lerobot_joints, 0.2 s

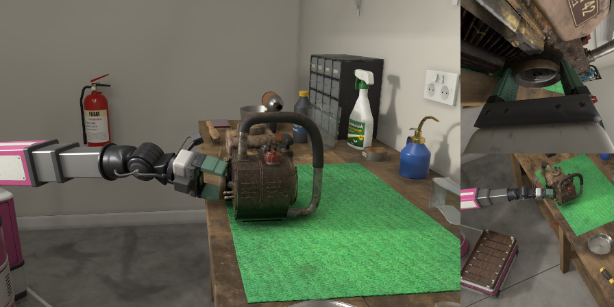R joints -18 97 58 109 19 -18 97, 773 289 70, 90 40 -18, 32 -34 88, 75. Camera 1349 -370 387, -61 74 -28, 77 64 0
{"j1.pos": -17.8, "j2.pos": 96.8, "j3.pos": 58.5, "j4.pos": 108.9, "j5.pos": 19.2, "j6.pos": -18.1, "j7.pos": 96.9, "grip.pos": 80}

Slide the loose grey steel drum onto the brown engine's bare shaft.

{"j1.pos": -18.0, "j2.pos": 96.7, "j3.pos": 60.2, "j4.pos": 110.6, "j5.pos": 19.0, "j6.pos": -17.9, "j7.pos": 97.1, "grip.pos": 69}
